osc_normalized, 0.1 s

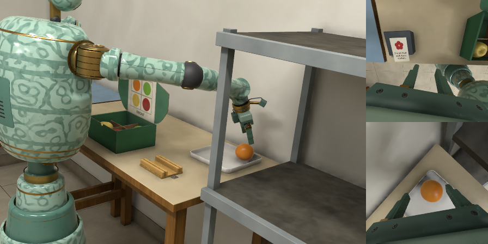R 657 -460 911, 34 -11 -93, -60 -79 -13, 90. L 332 326 1047, 1 0 -100, -29 -96 0, 41. Base. Camera -735 -1404 1472, 70 65 -30, 70 -71 8

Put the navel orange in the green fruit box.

[-0.007, 0.007, -0.051, 0.002, 0.015, -0.001, -0.70, 0.000, 0.000, 0.000, 0.000, 0.000, 0.000, 0.25, 0.000, 0.000, 0.000]
